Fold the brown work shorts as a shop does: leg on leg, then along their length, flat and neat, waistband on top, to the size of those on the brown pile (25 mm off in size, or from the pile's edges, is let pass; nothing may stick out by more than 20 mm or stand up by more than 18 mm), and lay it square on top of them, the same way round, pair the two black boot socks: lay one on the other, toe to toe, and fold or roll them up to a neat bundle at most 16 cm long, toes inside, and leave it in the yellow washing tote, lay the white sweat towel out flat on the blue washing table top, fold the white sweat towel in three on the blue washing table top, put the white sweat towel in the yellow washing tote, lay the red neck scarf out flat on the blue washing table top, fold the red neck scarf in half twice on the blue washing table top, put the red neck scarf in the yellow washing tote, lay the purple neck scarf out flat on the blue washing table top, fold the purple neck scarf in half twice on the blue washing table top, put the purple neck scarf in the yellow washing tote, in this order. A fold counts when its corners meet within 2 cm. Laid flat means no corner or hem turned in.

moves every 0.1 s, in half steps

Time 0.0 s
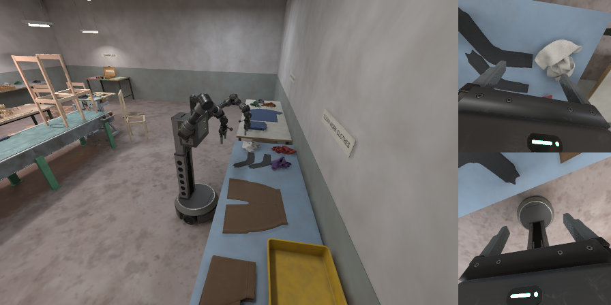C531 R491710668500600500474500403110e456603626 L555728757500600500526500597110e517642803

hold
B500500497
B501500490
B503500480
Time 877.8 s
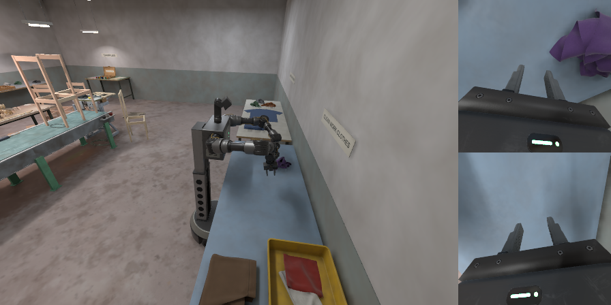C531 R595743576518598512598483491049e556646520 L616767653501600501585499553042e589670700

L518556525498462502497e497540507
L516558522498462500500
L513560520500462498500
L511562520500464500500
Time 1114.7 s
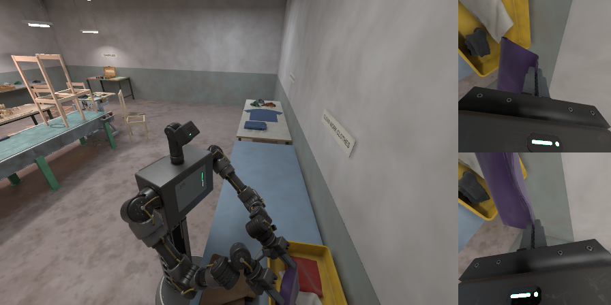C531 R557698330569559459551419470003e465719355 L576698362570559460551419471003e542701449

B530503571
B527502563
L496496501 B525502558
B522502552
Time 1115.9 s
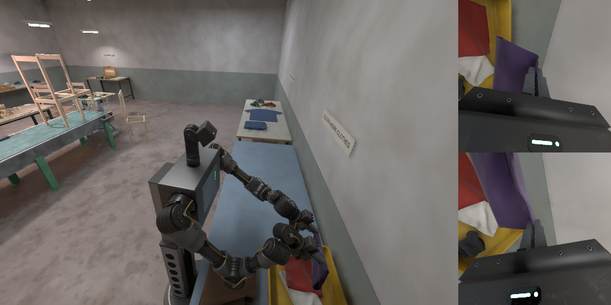C531 R604698364578559481558419486003e512719363 L612697400579559482558419487003e555701477

hold
R502500502 L502502502 B500500500
R505504503 L503504504
R509508505 L507506505
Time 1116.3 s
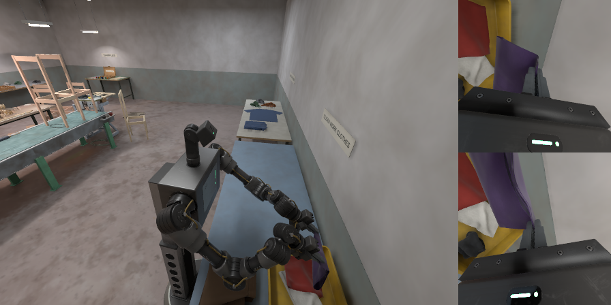C531 R605698365578559481558419486003e513719362 L613698401579559482558419487003e555701477

R511510504500498502500 L509510507500498502500
R517514507500496502500 L516514510
R522518513500496502500 L518518513500498502500
R529522514500496502500 L523522515500496502500
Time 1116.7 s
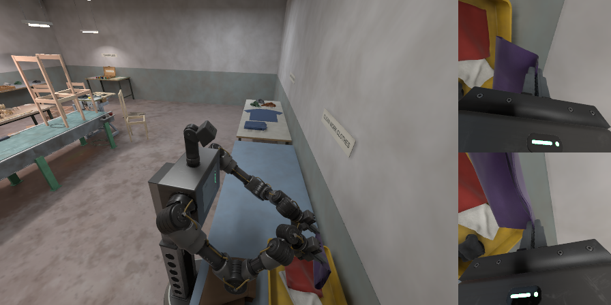C531 R609701367578560483559420487003e513717359 L616701403578560483559420487003e556701479

R531524515500496502500 L525528514501496504500
R533528515501496504500 L527530514
R532530513501496504500 L527530516500498502500
R533530515503494504500 L529530516501496504500
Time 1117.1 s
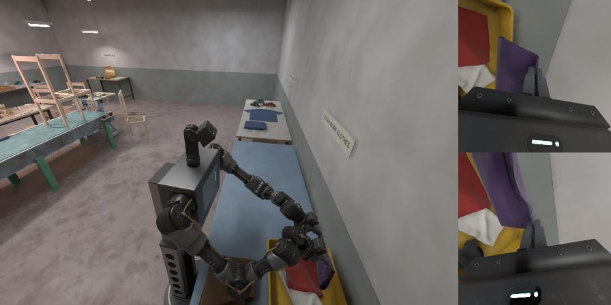C531 R616708370577562485561422488003e516713353 L622707406577562486561421489003e556702482

R533532515502494502500 L529532516501496504500
R531532515500494502500 L529532514501496504500
R530532511500496502500 L529534514500496502500
R532532511501496504500 L528534512500496502500
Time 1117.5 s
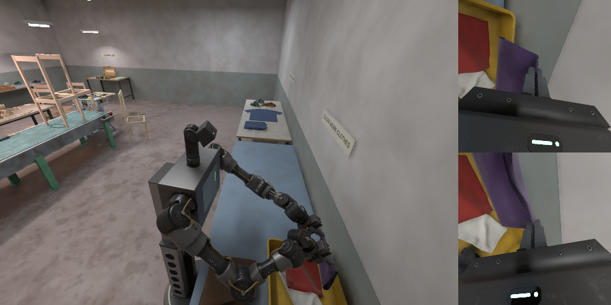C531 R623714372576564488563423490003e518709349 L628715409576564488563423490003e557701483

R532534511 L528534512501498504500
R532534511501498504500 L530532511
R530534509 L530534509499500504500
R530532509501500504500 L532534509499500504500
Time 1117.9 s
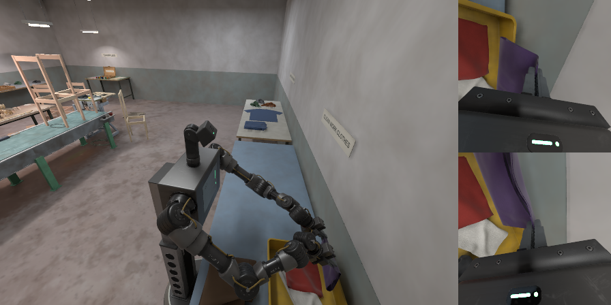C531 R629722374574566489565425490003e521705349 L635722411574566489565425490003e558700484

R530534507501500504500 L530534507501500504500
R528534508501500504500 L530534507501500504500
R526538508501500504500 L528536508501500504500
R525538506501500504500 L525538506501500504500
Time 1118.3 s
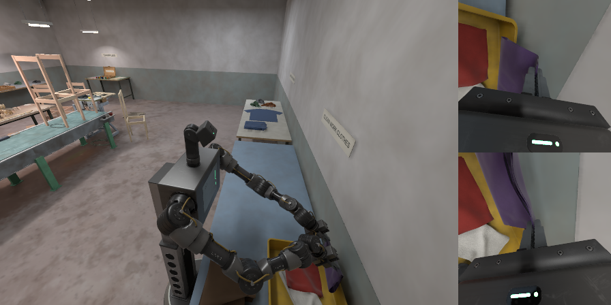C531 R636729376572568489567427490003e525701352 L641729412572568489567427490003e559699483

R523540504 L523540504501500504500
R521542503501500504500 L521542505501500504500
R519542503501500504500 L519542503501500504500
R515544504501500504500 L516544501501500504500
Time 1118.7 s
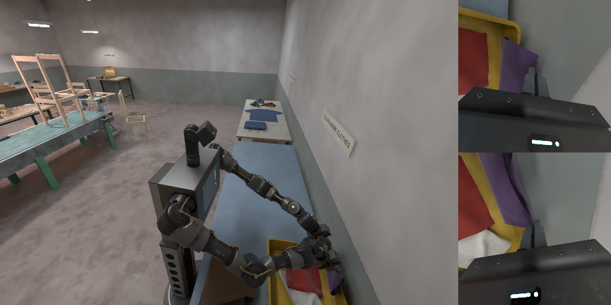C531 R640738376570570489569429489003e528699356 L645738413570570490570429490003e559697480

R511546502501500504500 L512546502501500504500
R504544501501500504500 L504546501501500504500
R496542501501500504500 L494544501501500504500
R482542503501500504500 L480542503501500504500
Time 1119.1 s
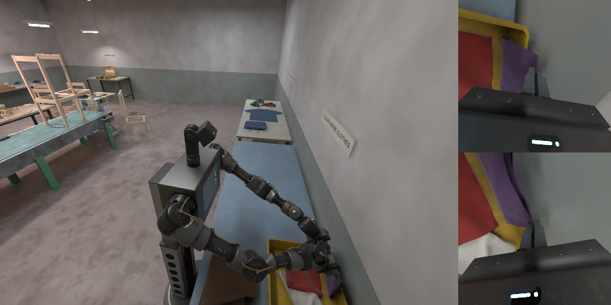C531 R640748377568572490571431489003e530698360 L646748413568572490572431489003e558697476

R470536505501500504500 L470536505501500504500
R464534506501500504500 L466532505501500504500
R464534506501500504500 L466532505501500504500
R466536503501500504500 L464534506501500504500
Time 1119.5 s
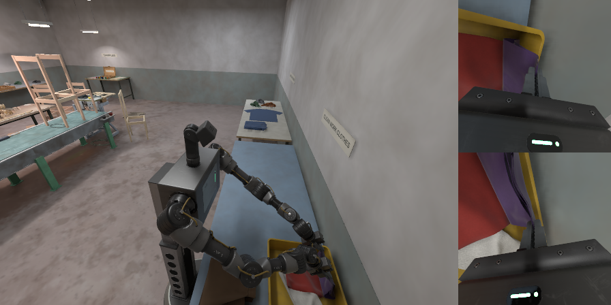C531 R633755378566574490573433489003e525704359 L639755414566574490573433489003e555702479

R466534505501500504500 L464536506501500504500
R464534506501498504500 L464534506499500504500
R464532506501500504500 L464532506499500504500
R462530504501500504500 L464532506501500504500
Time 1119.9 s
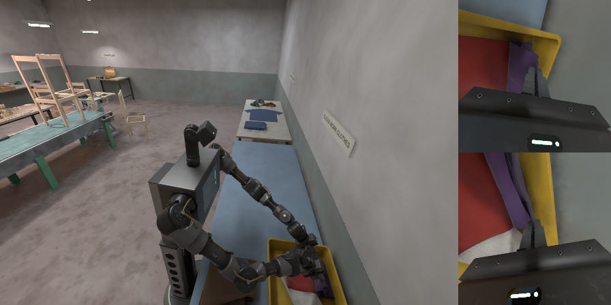C531 R626762379565576491575435488003e520709356 L632762416564576490575435489003e552708483

R462530506501500504500 L462532504
R462530504 L462532504501500504500
R464530506501500504500 L462532506
R464528506 L464530506501500504500
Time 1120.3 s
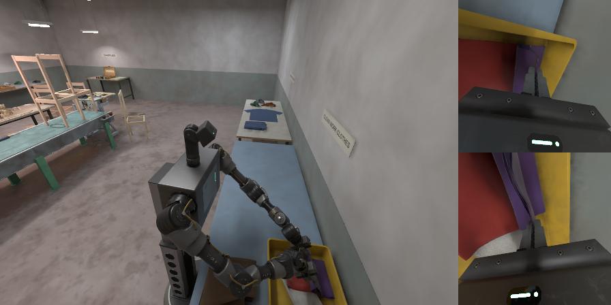C531 R619768380563577491576437488003e515714354 L624769417563577490577437489003e548713486

R462528506499500504500 L462532506
R462526506 L464530506501500504500
R464526506501500504500 L464530506
R470522505 L470526505501500504500
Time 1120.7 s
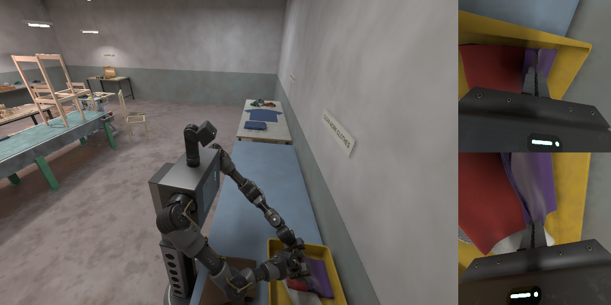C531 R611774381561579491578438488003e510718353 L617775418561579491578438488003e545717488

R474520502501500504500 L472524504
R478516503 L478518503
R482512503 L484514503500500502500
R488506502 L488510502
